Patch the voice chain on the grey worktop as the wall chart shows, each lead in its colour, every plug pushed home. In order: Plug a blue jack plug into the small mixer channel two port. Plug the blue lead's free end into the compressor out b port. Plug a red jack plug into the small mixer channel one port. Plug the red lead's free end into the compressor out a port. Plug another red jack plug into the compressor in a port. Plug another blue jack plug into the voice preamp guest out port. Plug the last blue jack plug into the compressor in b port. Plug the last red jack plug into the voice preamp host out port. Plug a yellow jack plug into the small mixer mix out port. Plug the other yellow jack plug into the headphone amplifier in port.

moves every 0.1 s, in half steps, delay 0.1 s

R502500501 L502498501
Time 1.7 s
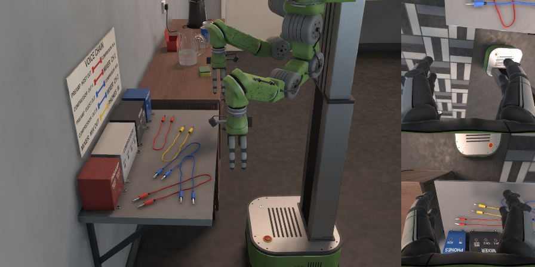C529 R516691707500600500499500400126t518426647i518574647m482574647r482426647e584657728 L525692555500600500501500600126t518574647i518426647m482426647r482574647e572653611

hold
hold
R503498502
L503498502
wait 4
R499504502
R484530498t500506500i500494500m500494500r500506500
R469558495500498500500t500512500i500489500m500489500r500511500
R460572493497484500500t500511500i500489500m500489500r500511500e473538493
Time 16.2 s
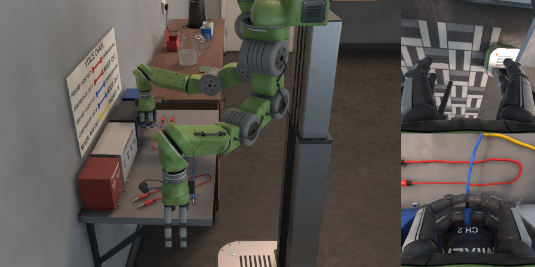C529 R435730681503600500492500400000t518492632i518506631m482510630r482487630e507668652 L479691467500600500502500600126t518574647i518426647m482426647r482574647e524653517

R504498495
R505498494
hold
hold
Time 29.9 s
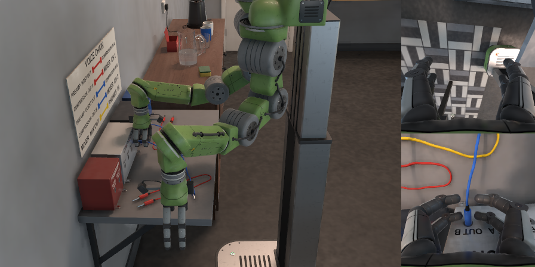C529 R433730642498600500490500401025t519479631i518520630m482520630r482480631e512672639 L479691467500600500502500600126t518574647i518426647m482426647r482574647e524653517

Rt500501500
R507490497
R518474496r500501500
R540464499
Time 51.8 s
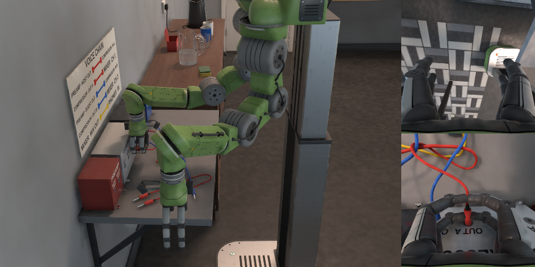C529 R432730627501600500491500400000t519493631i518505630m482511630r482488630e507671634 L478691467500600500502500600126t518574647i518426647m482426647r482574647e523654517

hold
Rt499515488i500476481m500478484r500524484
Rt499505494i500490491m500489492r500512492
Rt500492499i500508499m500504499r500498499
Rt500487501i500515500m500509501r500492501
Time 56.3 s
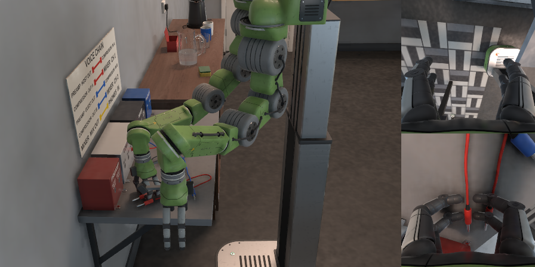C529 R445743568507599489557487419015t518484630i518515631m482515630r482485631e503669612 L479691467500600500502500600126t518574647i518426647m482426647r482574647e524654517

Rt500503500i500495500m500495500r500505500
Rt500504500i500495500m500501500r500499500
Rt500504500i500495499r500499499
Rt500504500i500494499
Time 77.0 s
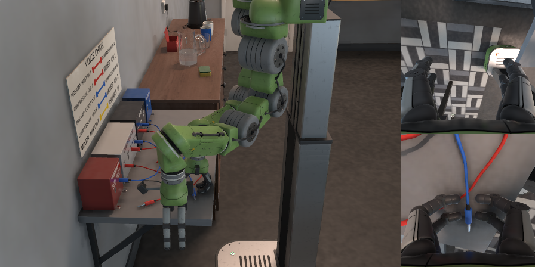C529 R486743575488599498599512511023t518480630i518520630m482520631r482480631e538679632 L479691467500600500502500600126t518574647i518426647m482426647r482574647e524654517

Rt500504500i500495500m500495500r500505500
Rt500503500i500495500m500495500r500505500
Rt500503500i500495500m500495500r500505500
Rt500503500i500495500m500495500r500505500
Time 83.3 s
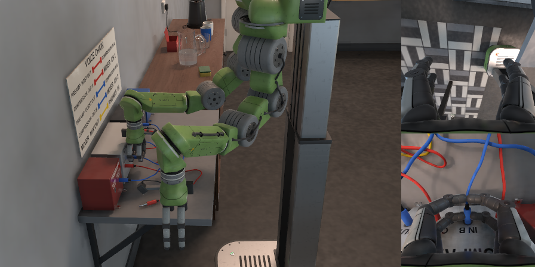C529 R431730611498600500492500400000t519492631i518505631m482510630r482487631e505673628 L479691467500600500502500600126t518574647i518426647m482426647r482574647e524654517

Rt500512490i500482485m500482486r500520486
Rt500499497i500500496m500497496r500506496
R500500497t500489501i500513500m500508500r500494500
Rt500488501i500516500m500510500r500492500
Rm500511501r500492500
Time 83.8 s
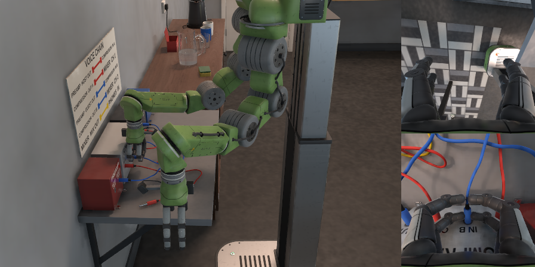C529 R431729611497600500492500400016t519483631i518514630m482516630r482483630e505673628 L479691467500600500502500600126t518574647i518426647m482426647r482574647e524654517

Rt500497500i500506501m500505501r500496500
Rr500499500
R502500497m500499500r500501500
R512484497m500499500
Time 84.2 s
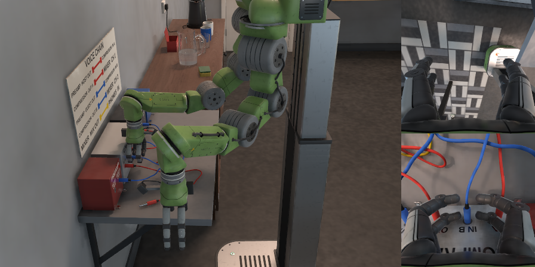C529 R431729611498600500492500400025t519479631i518521631m482521631r482479630e505673628 L479691467500600500502500600126t518574647i518426647m482426647r482574647e524654517

R526470494
R552464483500498500500
R568468468501496498500
R563482437501486498500
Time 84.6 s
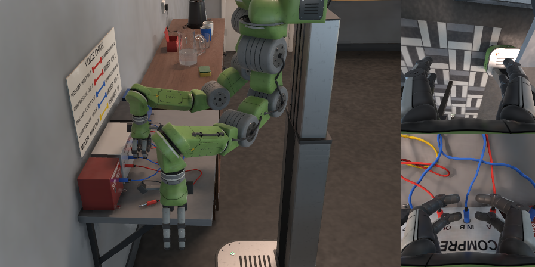C529 R439723609497600500493500400025t519480631i518520631m482520631r482480630e510673628 L479691467500600500502500600126t518574647i518426647m482426647r482574647e524654517

R544498408500476497500
R529510395501470496500
R520514394501468496500
R519514392500468497500
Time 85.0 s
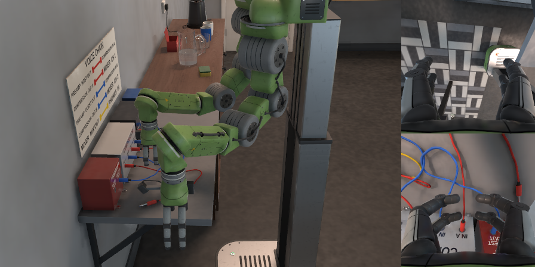C529 R448722590498600500511501401025t519480631i518520631m482520630r482480630e514673624 L479691467500600500502500600126t518574647i518426647m482426647r482574647e524654517

R519516392498470499500
R519520395498470499500
R517524401498472499500
R512536422498480499500
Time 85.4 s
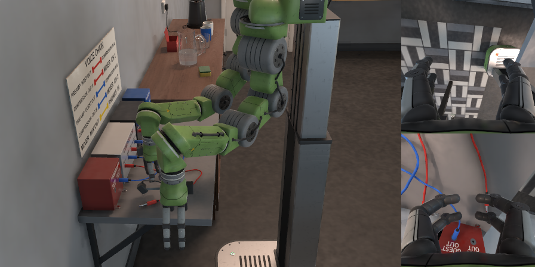C529 R452725569500600501533501405025t519480631i518520631m482520630r482480630e511671613 L479691467500600500502500600126t518574647i518426647m482426647r482574647e524654517

R507546443497490500500
R503546465
R500538480
R497524490
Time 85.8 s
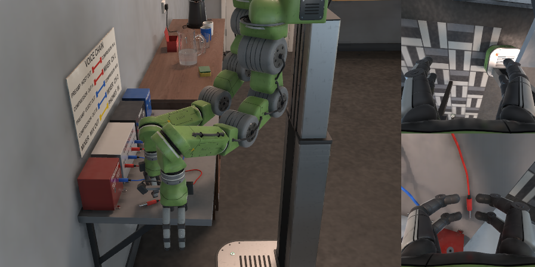C529 R454732558500600500539500408025t519480631i518520631m482520630r482480630e509669606 L479691467500600500502500600126t518574647i518426647m482426647r482574647e524654517

hold
hold
hold
R496520495
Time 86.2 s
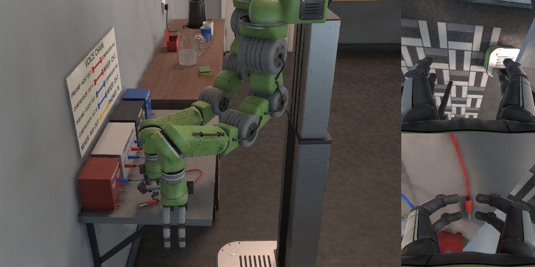C529 R454734558500600499539500408025t519480631i518520631m482520630r482480630e509669606 L479691467500600500502500600126t518574647i518426647m482426647r482574647e524654517

R495532494500498500500
R495542494
R495544494
R499540494
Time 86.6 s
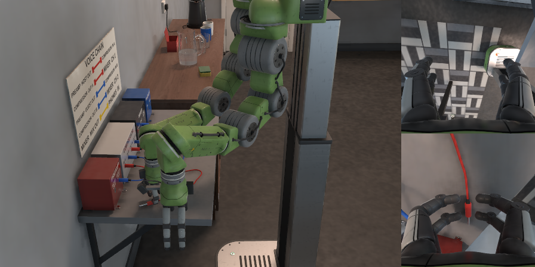C529 R454740558500600499540500408025t519480631i518520631m482520630r482480630e508670605 L479691467500600500502500600126t518574647i518426647m482426647r482574647e524654517

R499530494
R496520495
hold
hold
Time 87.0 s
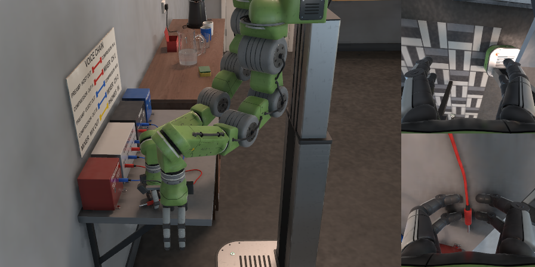C529 R454744558500600499540499408024t519480631i518520631m482520630r482480630e508670605 L479691467500600500502500600126t518574647i518426647m482426647r482574647e524654517

hold
Rt500505500i500495500m500495500r500505500
hold
Ri500495500m500495500r500505500
Rt500503500i500495500m500495500r500505500
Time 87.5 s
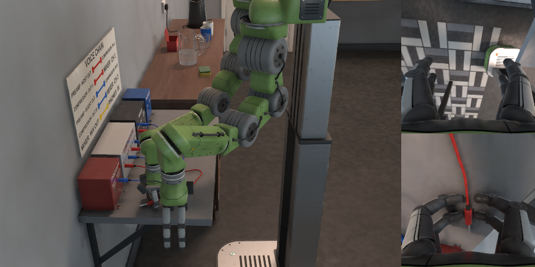C529 R454744558500600499540499408015t519485630i518516631m482516631r482485630e508670605 L479691467500600500502500600126t518574647i518426647m482426647r482574647e524654517

Ri500495500m500495500r500505500
Rt500503500i500495500m500498500r500502500
Rt500503500i500495500m500501500r500499500
Rt500504500i500495500
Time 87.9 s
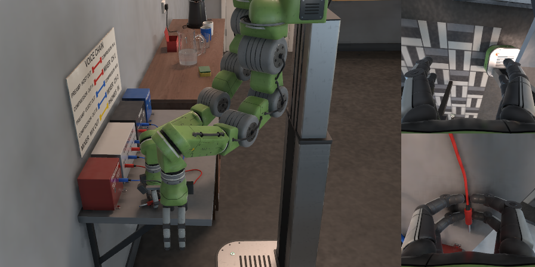C529 R454744558499600499540499408007t519487631i518511631m482514631r482487631e508670605 L479691467500600500502500600126t518574647i518426647m482426647r482574647e524654517

Rt500504500i500495500
Rt500504500i500495500
Rt500504500i500495500
Rt500504500i500494500
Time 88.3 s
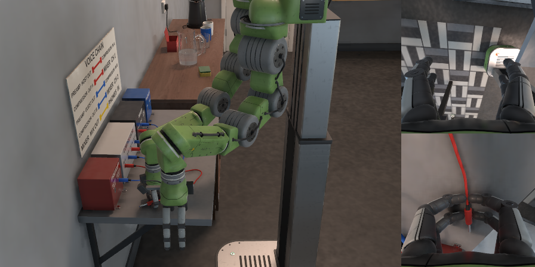C529 R454744558500600499540499408001t519491631i518507631m482515631r482485631e508670605 L479691467500600500502500600126t518574647i518426647m482426647r482574647e524654517

Rt500503497i500493496m500493497r500506497
Rt500511492i500483487m500483490r500517490
Rt500517486i500475478m500475482r500525482
Rt499518486i500474478m500475482r500526482
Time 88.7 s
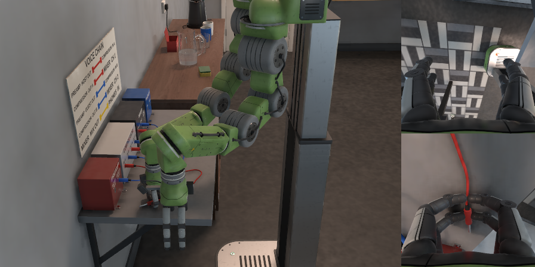C529 R454744558500600499540499408000t519492630i518506630m482511629r482488629e508670605 L479691467500600500502500600126t518574647i518426647m482426647r482574647e524654517

hold
hold
R499486494
R497464493500502500500t501516488i500475480
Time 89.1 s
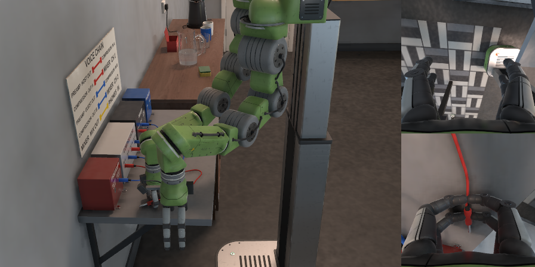C529 R454744558500600499540499408000t518493630i518505630m482511629r482488629e508670605 L479691467500600500502500600126t518574647i518426647m482426647r482574647e524654517

R495440494503520500500
R490426493503540500500i500474479
R469426485500554500500t500517487
R446446478501556498500
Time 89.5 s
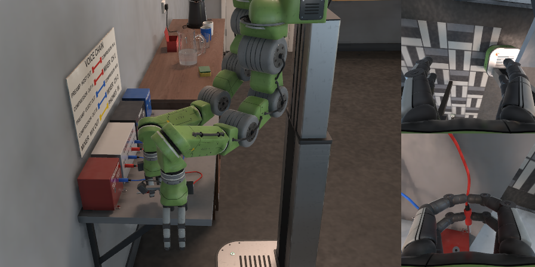C529 R453729557499600499522500402000t519492630i518505630m482511629r482488629e508669605 L479691467500600500502500600126t518574647i518426647m482426647r482574647e524654517

R438488480501544498500
R445526487500528500500t500517486
R460540493500514500500
R472534494
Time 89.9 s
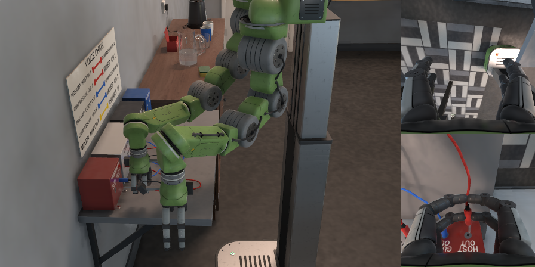C529 R442727555500600500493500400000t519492631i518505630m482511629r482488629e500661600 L478691467500600500502500600126t518574647i518426647m482426647r482574647e524654517

R485522494
hold
hold
hold
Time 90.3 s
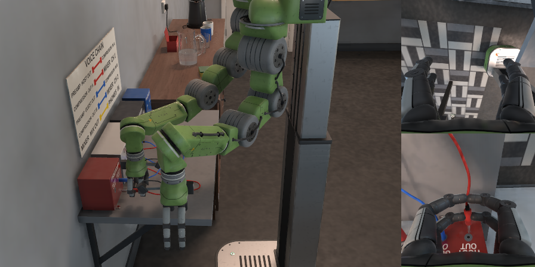C529 R440730555500600500493500400000t519492631i518505630m482511629r482488629e497660599 L479691467500600500502500600126t518574647i518426647m482426647r482574647e524654517

R482508494499504502500
R471510496498508503500
R468508497496506502500
R469506495496502499500
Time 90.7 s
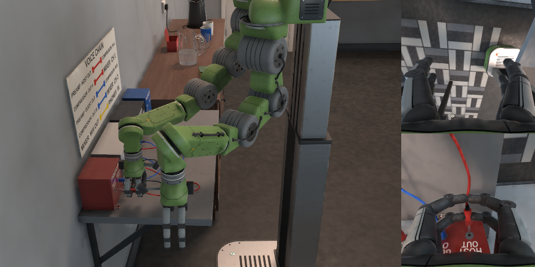C529 R437731555499600498489498401000t519492631i518505630m482511629r482488629e496659599 L479691467500600500502500600126t518574647i518426647m482426647r482574647e524654517

R467506494497500500500
R467506494499500504500
R465506494
R460506493501500506500
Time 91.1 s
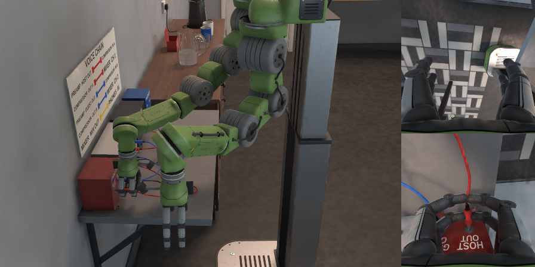C529 R431731556498600497489496401000t519492631i518505630m482511629r482488629e492655598 L479691467500600500502500600126t518574647i518426647m482426647r482574647e524654517

R455506494500500507500
R456506493
R455506494
R463506493
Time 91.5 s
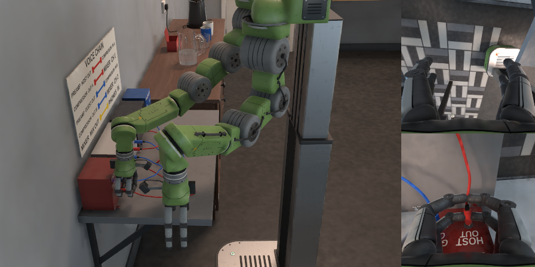C529 R428730556494600497489496401000t519492630i518505630m482511629r482488629e489652597 L480691467500600500502500600126t518574647i518426647m482426647r482574647e524654517

R481506491
R493506493
R493506493
hold
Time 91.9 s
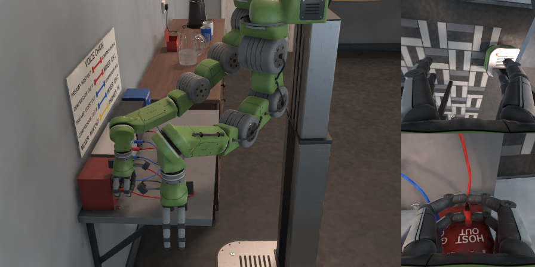C529 R427731556494600496489496401000t519492630i518505630m482511629r482488629e489652598 L479691467500600500502500600126t518574647i518426647m482426647r482574647e524654517

R491506491
hold
Rt499517487i500474480m500476483
Rt499511491i500482487m500483489r500519489
Rt499498497i500500496m500497497r500504497
Rt500489500i500513500m500508501r500493501
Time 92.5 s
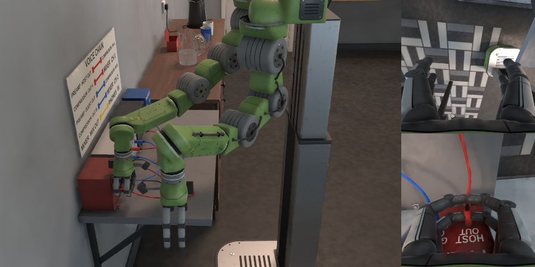C529 R427730556495600496489496401000t519492631i518505630m482511629r482488629e490653598 L479691467500600500502500600126t518574647i518426647m482426647r482574647e524654517

Rt500488501i500516501m500510501r500492501
Rt500489502i500514502m500509502r500492502
Rt500496500i500506501m500504501r500496501
Rr500499500
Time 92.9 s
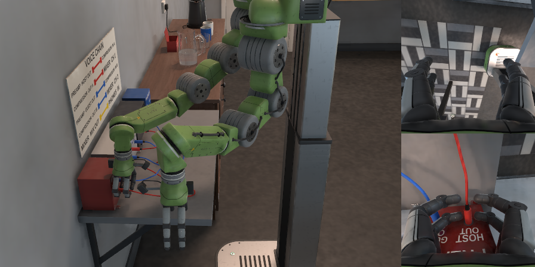C529 R427730556494600496489496401023t518480631i518519630m482520630r482481630e490653598 L479691467500600500502500600126t518574647i518426647m482426647r482574647e524654517

R496504492t500501500m500499500
R507488490501500498500t500501500
R525472493
R551466505501502498500i500499500
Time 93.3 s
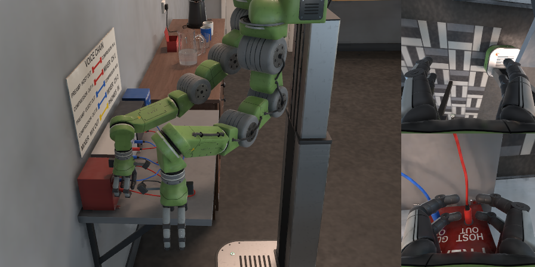C529 R428729556495600496490496401025t518479631i518521630m482520631r482480630e491654598 L479691467500600500502500600126t518574647i518426647m482426647r482574647e524654517

R570470523501504498500
R564482554504514498500
R546494583504526498500
R533504598505536496500
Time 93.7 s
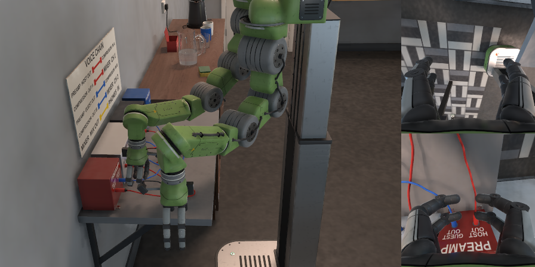C529 R440721562494600497485496401024t518480630i518520630m482520631r482480630e503666606 L479691467500600500502500600126t518574647i518426647m482426647r482574647e524654517

R525508602506542495500
R522510602509546494500
R523508601509548494500
R525508602506548495500
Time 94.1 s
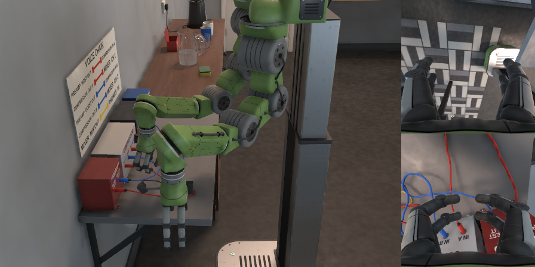C529 R447722584496600501458499409024t518480630i518520630m482520631r482480630e512674619 L479691467500600500502500600126t518574647i518426647m482426647r482574647e524654517

R525508602506546495500
R525508605505546494500
R524508604505546494500
R524508604506548492500
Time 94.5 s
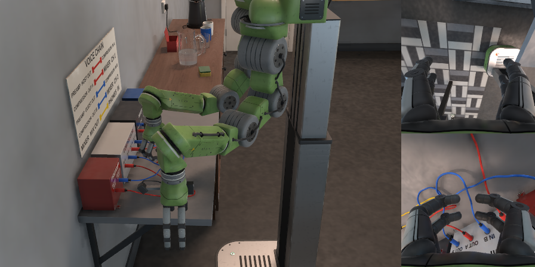C529 R452722606501600504430503429024t518480630i518520630m482520631r482480630e519677629 L479691467500600500502500600126t518574647i518426647m482426647r482574647e524654517

R524508604506546492500
R524508604505546494500
R524506604505546494500
R526506603503548492500
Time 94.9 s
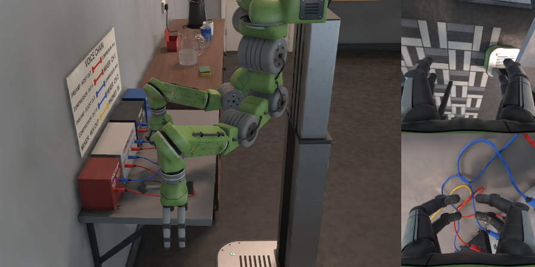C529 R457723629507600504410508456024t518480630i518520630m482520631r482480630e526679636 L479691467500600500502500600126t518574647i518426647m482426647r482574647e524654517

R525506605503548492500
R525506605502546494500
R525506605502546494500
R526506603502546494500
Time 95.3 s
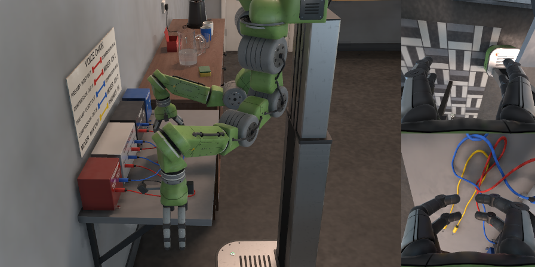C529 R462724651512599501401512489024t518480630i518520630m482520631r482480630e530679641 L479691467500600500502500600126t518574647i518426647m482426647r482574647e524654517

R526506603502544494500
R526512600502536494500
R525520592501526496500
R520530574502516497500
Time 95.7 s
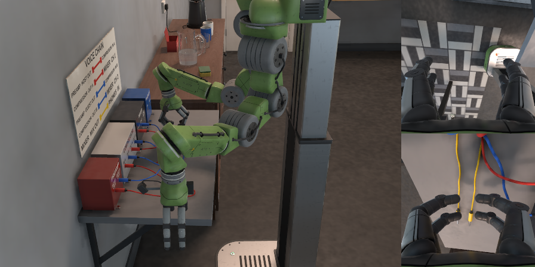C529 R467726673516599496403516519024t518480630i518520630m482520631r482480630e529678646 L479691467500600500502500600126t518574647i518426647m482426647r482574647e524654517

R516536553
R511530533
R507520517
R504510508
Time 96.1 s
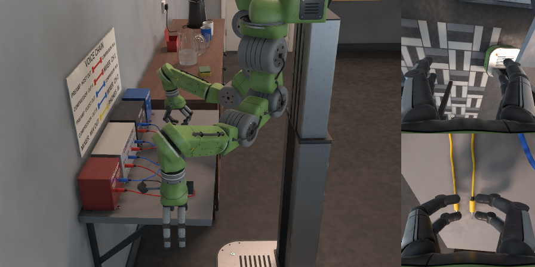C529 R471732686517598495405518526024t518480630i518520630m482520631r482480630e529681648 L479691467500600500502500600126t518574647i518426647m482426647r482574647e524654517

R503504500500500500500
hold
hold
R499512494502502504500
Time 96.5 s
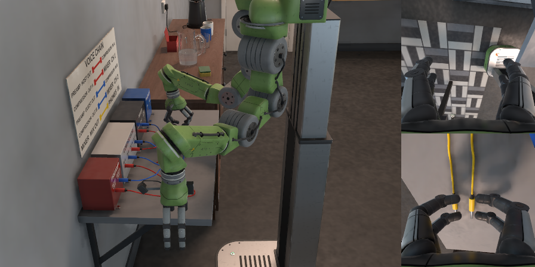C529 R471734688517598495405517526024t518480630i518520630m482520631r482480630e529681649 L479691467500600500502500600126t518574647i518426647m482426647r482574647e524654517

R497526493503502507500
R496534495503502507500
R496536495501502506500
R499532494502502504500
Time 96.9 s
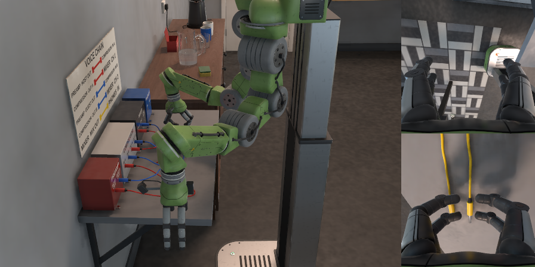C529 R470738687513599496405514527024t518480630i518520630m482520631r482480630e530684648 L479691467500600500502500600126t518574647i518426647m482426647r482574647e524654517

R501524496
R501514496
hold
hold
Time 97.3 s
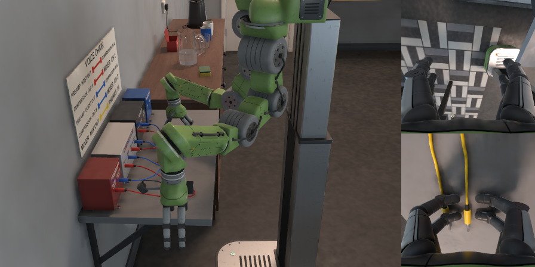C529 R470743687512599497405512528024t518480630i518519630m482520630r482480630e531685648 L479691467500600500502500600126t518574647i518426647m482426647r482574647e524654517

hold
Rm500501500
R504500495i500501501
hold
hold
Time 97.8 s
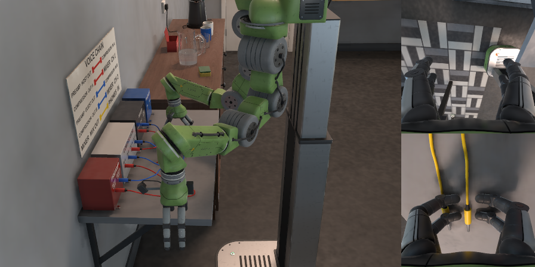C529 R470743687511599497405512528024t518480630i518520630m482520630r482480630e531685647 L479691467500600500502500600126t518574647i518426647m482426647r482574647e524654517

hold
hold
Rt500504500i500496500m500496500r500504500
Rt500505500i500495500m500495500r500505500
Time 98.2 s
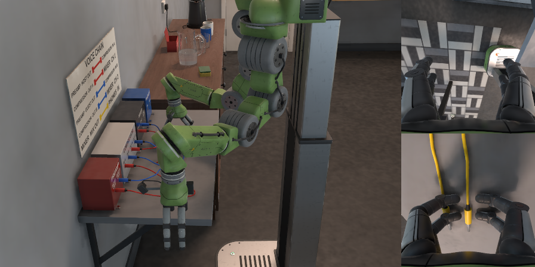C529 R470743687511599497405512528024t518480630i518520631m482520630r482480630e531685647 L479691467500600500502500600126t518574647i518426647m482426647r482574647e524654517

Ri500495500r500505500
Rt500503500i500495500m500495500r500505500
Rt500502500i500495500m500495500r500505500
Rt500503500i500495500m500495500r500505500
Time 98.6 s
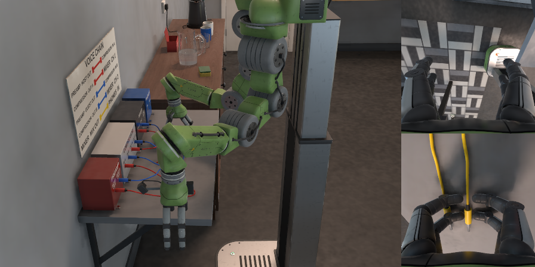C529 R470743687512599497405512528012t518485630i518514631m482514630r482486630e531685647 L479691467500600500502500600126t518574647i518426647m482426647r482574647e524654517

Rt500503500i500495500m500500501r500499500
Rt500504500i500495500m500501500r500499500
Rt500504500i500495500
Rt500504500i500495500
